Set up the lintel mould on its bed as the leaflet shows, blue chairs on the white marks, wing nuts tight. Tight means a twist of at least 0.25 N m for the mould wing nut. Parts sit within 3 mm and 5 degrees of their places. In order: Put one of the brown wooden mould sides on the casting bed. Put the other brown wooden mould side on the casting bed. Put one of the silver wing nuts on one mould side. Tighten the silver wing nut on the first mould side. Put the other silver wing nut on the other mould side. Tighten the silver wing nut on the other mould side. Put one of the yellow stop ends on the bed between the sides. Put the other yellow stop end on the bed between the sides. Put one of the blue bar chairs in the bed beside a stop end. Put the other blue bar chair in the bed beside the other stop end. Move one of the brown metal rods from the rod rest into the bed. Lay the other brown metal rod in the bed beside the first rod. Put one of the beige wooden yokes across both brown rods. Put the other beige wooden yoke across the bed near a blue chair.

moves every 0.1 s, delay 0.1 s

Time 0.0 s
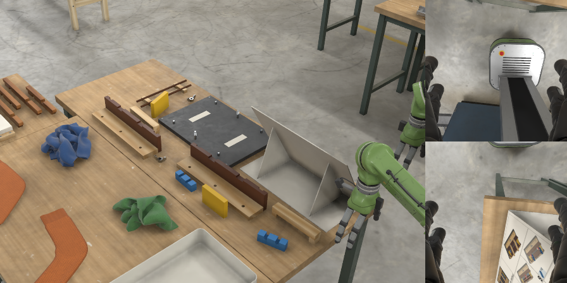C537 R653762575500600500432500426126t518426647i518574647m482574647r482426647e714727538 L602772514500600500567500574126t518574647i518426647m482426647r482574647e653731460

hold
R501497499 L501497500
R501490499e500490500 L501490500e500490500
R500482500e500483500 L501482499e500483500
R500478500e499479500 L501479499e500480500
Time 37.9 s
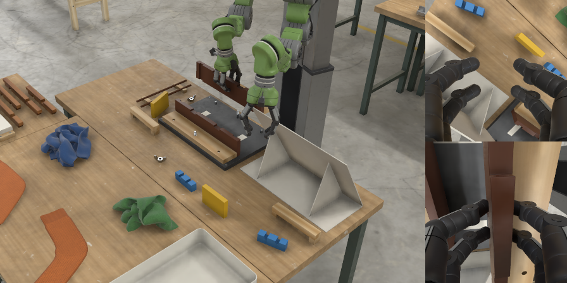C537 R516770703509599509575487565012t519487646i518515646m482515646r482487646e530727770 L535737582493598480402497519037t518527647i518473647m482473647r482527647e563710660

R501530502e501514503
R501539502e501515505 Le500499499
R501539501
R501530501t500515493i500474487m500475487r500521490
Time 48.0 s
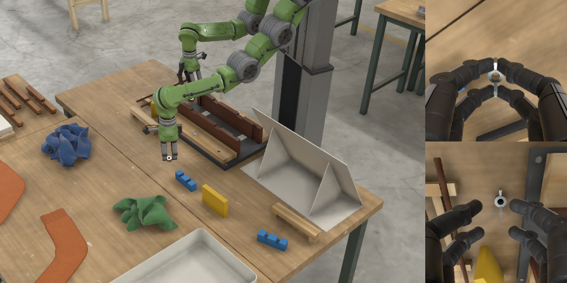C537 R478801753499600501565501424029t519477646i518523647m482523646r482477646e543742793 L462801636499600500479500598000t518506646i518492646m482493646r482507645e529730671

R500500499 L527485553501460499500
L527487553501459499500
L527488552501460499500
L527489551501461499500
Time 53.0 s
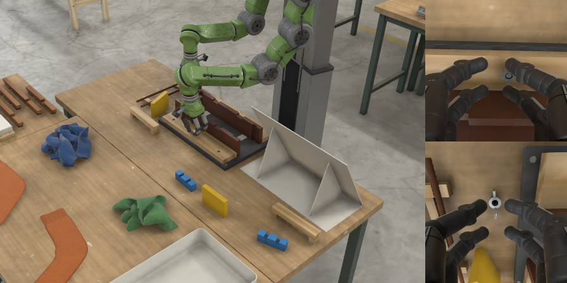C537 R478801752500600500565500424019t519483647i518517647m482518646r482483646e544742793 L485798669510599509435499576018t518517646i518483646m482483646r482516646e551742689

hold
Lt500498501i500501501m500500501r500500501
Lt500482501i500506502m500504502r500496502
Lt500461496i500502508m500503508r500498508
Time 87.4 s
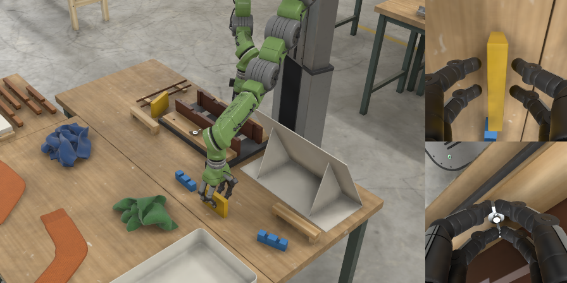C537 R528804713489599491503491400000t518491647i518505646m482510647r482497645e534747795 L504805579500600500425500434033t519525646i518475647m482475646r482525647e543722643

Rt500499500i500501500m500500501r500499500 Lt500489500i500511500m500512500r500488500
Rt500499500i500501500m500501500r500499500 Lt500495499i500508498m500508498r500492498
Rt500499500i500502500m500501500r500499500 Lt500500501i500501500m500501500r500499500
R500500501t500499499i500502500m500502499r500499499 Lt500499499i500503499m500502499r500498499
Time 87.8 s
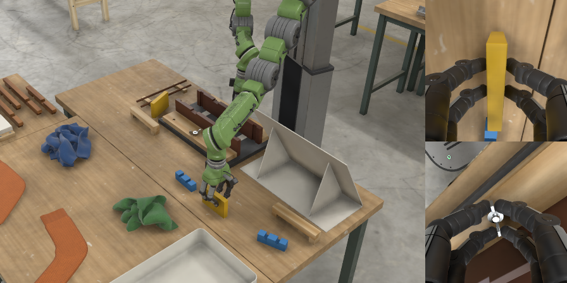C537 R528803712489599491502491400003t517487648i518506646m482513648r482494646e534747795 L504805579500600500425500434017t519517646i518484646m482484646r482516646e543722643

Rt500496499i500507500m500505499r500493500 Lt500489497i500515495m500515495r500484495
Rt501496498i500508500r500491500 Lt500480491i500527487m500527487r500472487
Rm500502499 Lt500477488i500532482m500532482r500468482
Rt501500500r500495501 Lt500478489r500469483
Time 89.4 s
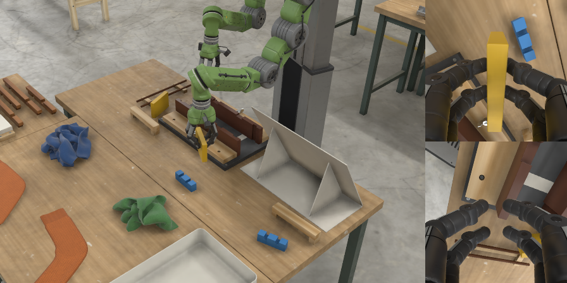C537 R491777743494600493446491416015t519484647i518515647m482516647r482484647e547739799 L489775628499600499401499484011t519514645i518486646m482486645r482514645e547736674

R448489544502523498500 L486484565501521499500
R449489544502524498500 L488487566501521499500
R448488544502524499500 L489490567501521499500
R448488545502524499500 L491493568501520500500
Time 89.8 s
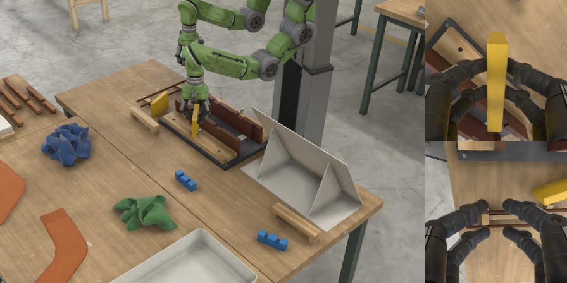C537 R470772761496600496421494439015t519484647i518515647m482516647r482484647e540737789 L484769655500600499401500514011t519514645i518486646m482486645r482514645e550735686

R448488545502524499500 L493496568501520500500
R449488544502524499500 L494498568501521499500
R449488543502524499500 L495499568501521499500
R450488543502523499500 L495500568501521500500
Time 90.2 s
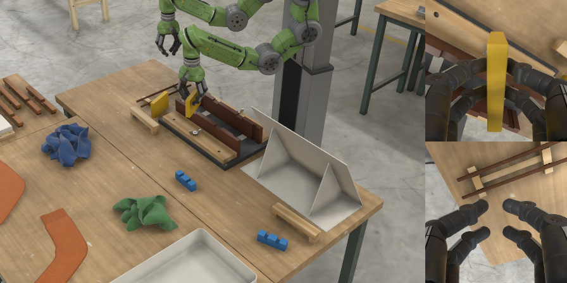C537 R451768778498600498406498466015t519484647i518515647m482516647r482484647e526734786 L481768680500600499408500540011t519514645i518486646m482486645r482514645e552734692

R453488541502522499500 L496501567502520500500
R461490534502518500500 L496504567502520500500
R471492525501514500500 L496508565501520500500
R485495515501508501500 L497514555501517500500
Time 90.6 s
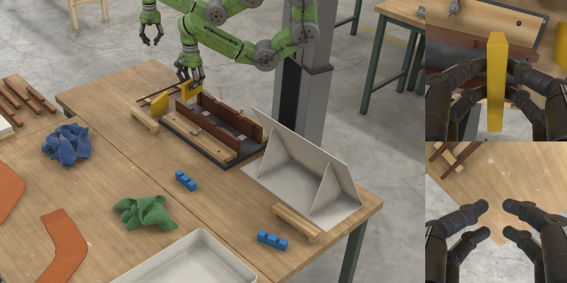C537 R432765793501600499400501494015t519484647i518515647m482516647r482484647e506729789 L479770708500600499424500564011t519514645i518486646m482486645r482514645e552734700

L498518541501512500500
L500518523501507500500
L502514508
R501498499 L502508501
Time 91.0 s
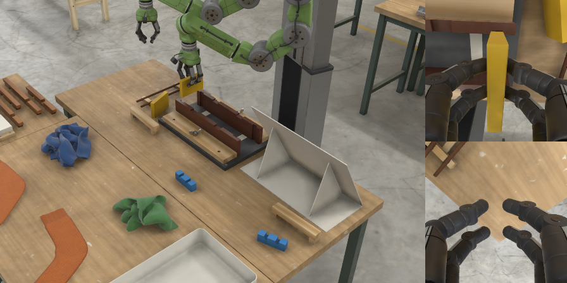C537 R430764796500600500400500498015t519484647i518515647m482516647r482484647e502728790 L478777723500600499434501575011t519514645i518486646m482486645r482514645e549738705

hold
hold
hold
L501499500
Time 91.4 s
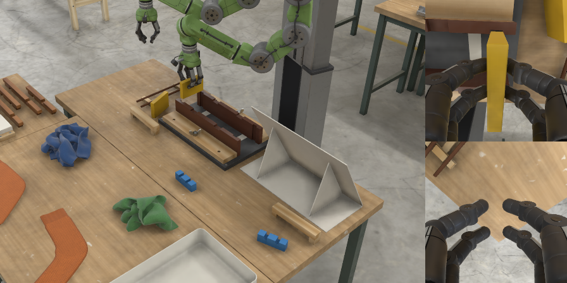C537 R429764796500600500400500498015t519484647i518515647m482516647r482484647e502728790 L478778723500600500434500575011t519514645i518486646m482486645r482514645e550739705

R502499499
R503499498 L502499498
hold
hold
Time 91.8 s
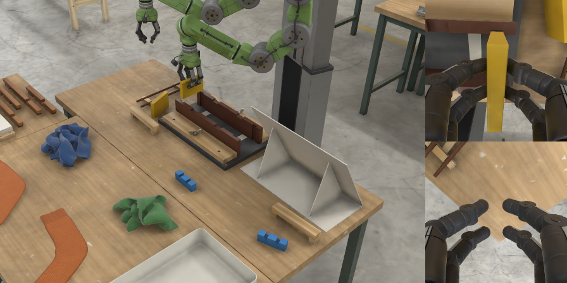C537 R430764796500600500400500498015t519484647i518515647m482516647r482484647e502728790 L478778723500600500434500575011t519514645i518486646m482486645r482514645e550739705

hold
L502504500
L503509501
hold
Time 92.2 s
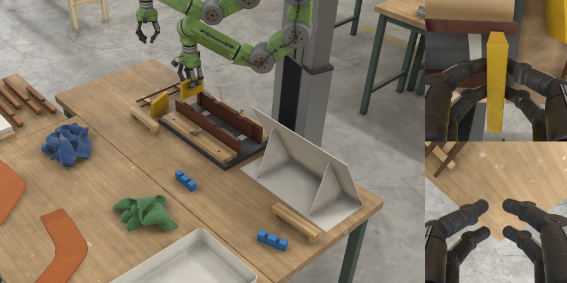C537 R430764796500600500400500498015t519484647i518515647m482516647r482484647e502728790 L478780723500600500434500576011t519514645i518486646m482486645r482514645e550739705

L501501500501500501500
hold
hold
L502503500
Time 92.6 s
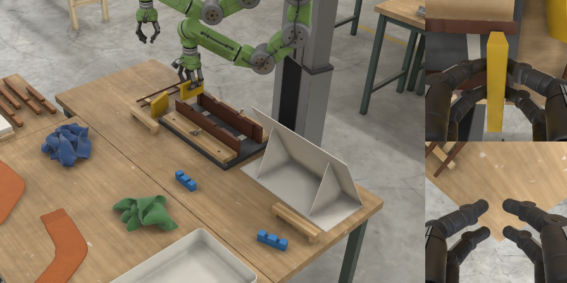C537 R430764795500600500400500498015t519484647i518515647m482516647r482484647e502728790 L479781723500600500434499575011t519514645i518486646m482486645r482514645e551740704

L502506500
L501506499
L502505499
L503504500
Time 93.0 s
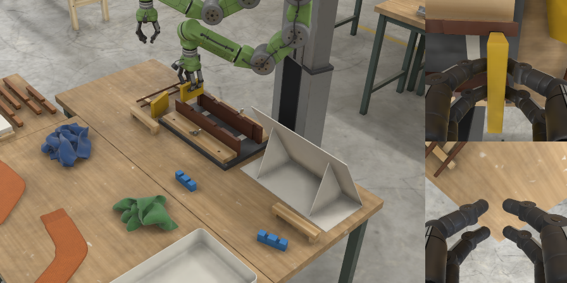C537 R430764795500600500400500498015t519484647i518515647m482516647r482484647e502728790 L478783723500600501434499575011t519514645i518486646m482486645r482514645e551741704

L503503500
L503503500499500500500
hold
hold
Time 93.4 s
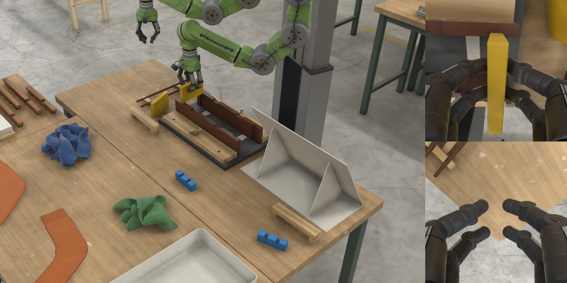C537 R430764795500600500400500498015t519484647i518515647m482516647r482484647e502728790 L478783723500600500434500575011t519514645i518486646m482486645r482514645e550741704

L504496500
L502487500
L501489500
hold
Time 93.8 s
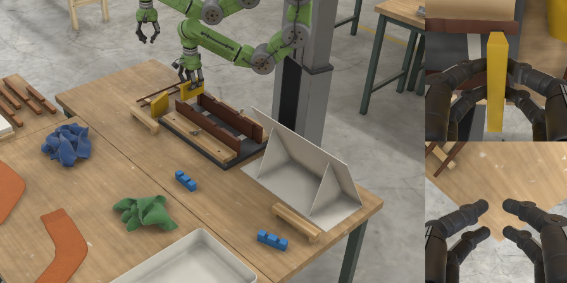C537 R430764796500600500400500498015t519484647i518515647m482516647r482484647e502728790 L479781723500600500434500575011t519514645i518486645m482486645r482514645e551740704

hold
hold
L501504499
L502508499
L502507500
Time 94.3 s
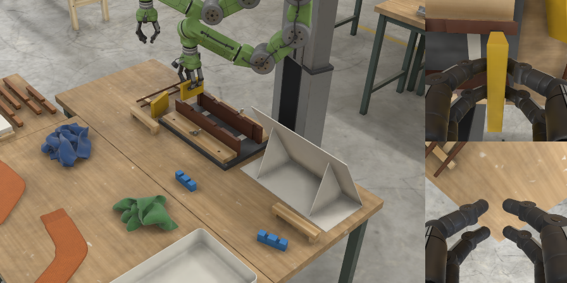C537 R430764796500600500400500498015t519484647i518515647m482516647r482484647e502728790 L479781723500600500434500575011t519514645i518486645m482486645r482514645e551740705

L502505500
hold
hold
hold
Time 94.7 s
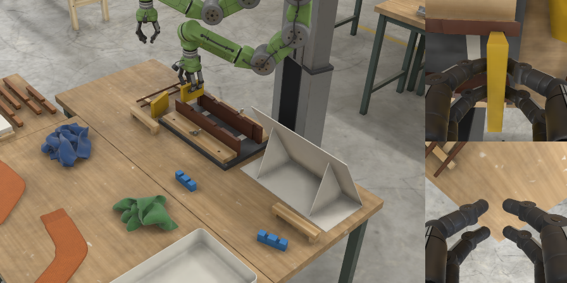C537 R430764795500600500400500498015t519484647i518515647m482516647r482484647e502728790 L479784723500600500434500575011t519514645i518486645m482486645r482514645e551741704

L501508499
L501517499
L501522499
L501522500
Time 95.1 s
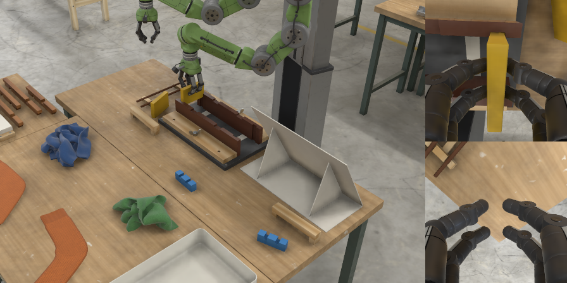C537 R430764796500600500400500498015t519484647i518515647m482516647r482484647e502728790 L479789723500600500434500575011t519514645i518486645m482486645r482514645e552743704

L502521500501500501500
L502520500
L502518499
L502514500
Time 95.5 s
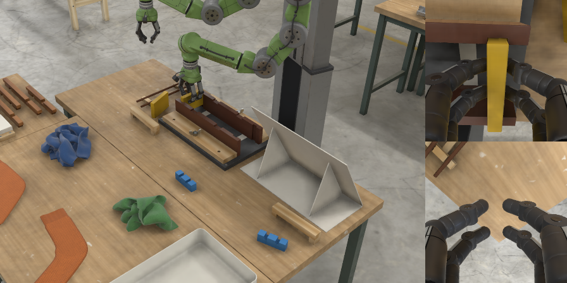C537 R430764795500600500400500498015t519484647i518515647m482516647r482484647e502728790 L479798723500600500434500575011t519514645i518486645m482486645r482514645e553745704

L501507500
hold
hold
hold
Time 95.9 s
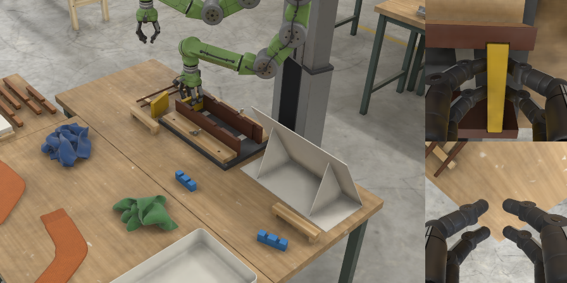C537 R430764796500600500400500498015t519484647i518515647m482516647r482484647e502728790 L479801723499600500434499575011t519514645i518486645m482486645r482514645e554745704

hold
R503503489500488500500t500498500i500503500m500502500r500498500e504497496 Lt500484493i500525488m500524489r500476488e500501500
R507508478500475500500t500492500i500508500m500508500r500492500e510495493 L502500499t500495498i500509497m500509497r500491497e500502500
R510513468500463500500t500491500i500509500m500509500r500491500e514495490 L502499499t500501500i500499500m500499500r500501500e499501500
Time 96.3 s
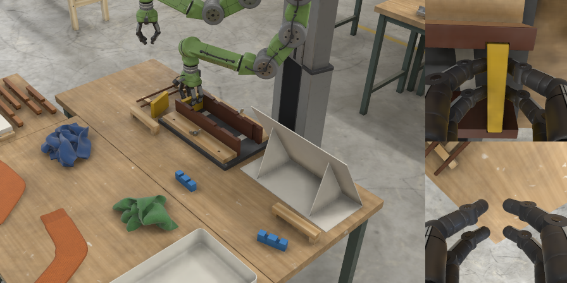C537 R430765793500600500401500487017t519483647i518516647m482516647r482484647e503728789 L479801723499600500434499575012t519514645i518486645m482486645r482514645e554745704

R511515462500455500500e514498490 Lt500501500i500499500r500501500e499500500
R512516458500451500500r500496500 Lt500501500i500498500m500499500r500501500
R512517457500450500500 Lt500502500i500498500m500498500r500501500
R512518458500450500500 Lt500505500i500495500m500495500r500505500
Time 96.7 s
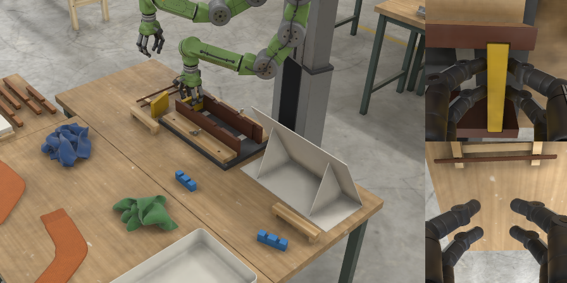C537 R435773774500600501437501422033t519475647i518524647m482525647r482475647e510728784 L479800723499600501434499575017t519517646i518483646m482483646r482516646e554745704

R513518458499450500500 L501496500t500506500i500494500m500494500r500507500
R513517457499449500500 L501482500
R513517457499450500500 L502467496500499500500m500497501
R513518457499450500500 L508461480500494500500i500499501
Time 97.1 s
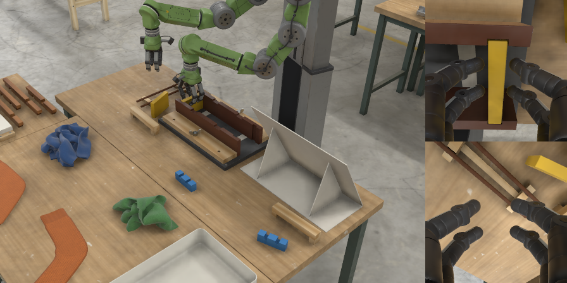C537 R440781756500600501508501400033t519475647i518525647m482525647r482475647e512729780 L479793722499600501434499575028t519522646i518478646m482478646r482523646e553744704

R512517458499450501500 L514462462500488499500t500500501
R512516459499451501500 L519470447500484499500
R512516461499454500500 L522478440500481499500r500500501
R509513468499462500500 L524484436499480499500
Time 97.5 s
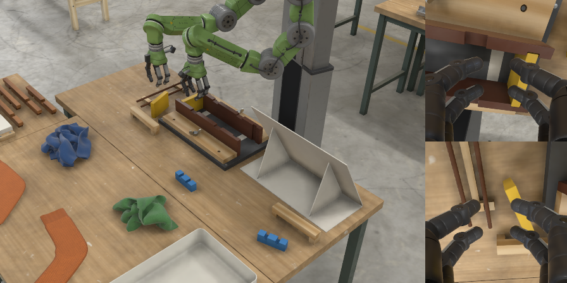C537 R444787741500600500565500424033t519475647i518525647m482525647r482475647e512730776 L484781706499600501422498562029t519523647i518477647m482477647r482523646e557743700

R507509476499472500500 L523487435499480499500
R504504487499485501500 L523488436499480499500
L524488436499479499500
L524488436499479499500
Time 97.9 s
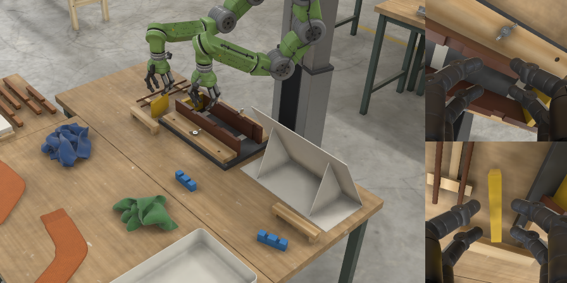C537 R446791732500600500587500452033t519475647i518525647m482525647r482475647e512730773 L495775675499600501406498533029t519522647i518477647m482477647r482523647e565740694

R501499502500500500500 L524488436499480499500
L524488435499480499500
L524488435499479499500
L523488435499479499500
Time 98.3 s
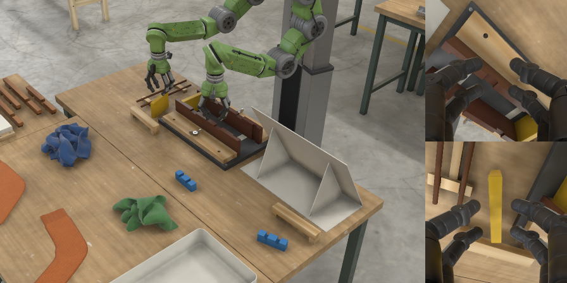C537 R446791732500600500588500452033t519475647i518525647m482525647r482475647e512730773 L504770648499600502400499504029t519522647i518477647m482477647r482523647e564736689

L523488436499480499500
L524488437498480499500
L523488440498481499500
L519489451499484499500
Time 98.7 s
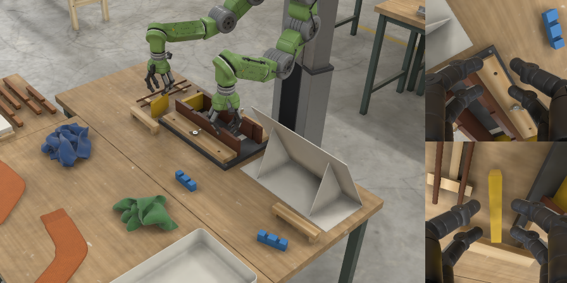C537 R446791732500600500587500452033t519475647i518525647m482525647r482475647e512730773 L512766624499600501402500478029t519522647i518477647m482477647r482523647e560732680

L515492464499488499500
L509495480
L503497494499498500500
Le504482506
